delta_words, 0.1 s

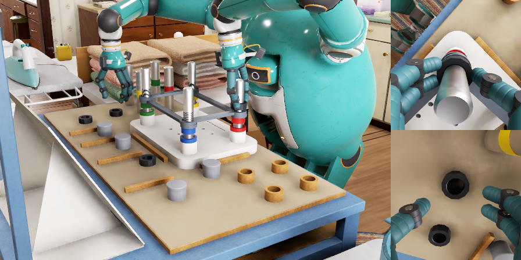R -257 439 1476, 0 100 -1, 85 0 -53, 58, tips 0 -38 146, 12 38 147, -12 37 147. L 112 369 1197, 16 99 -4, -31 2 -95, 33, tips 0 25 145, 12 -24 146, -12 -25 146. Base. Camera 516, 0 35 94, 100 0 0

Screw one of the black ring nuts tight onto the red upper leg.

R right 1 down 11 away 2 cw 2 open 1t500499500i500501500m500501500 L down 2 ccw 1 close 15t500496499i500503499m500503499
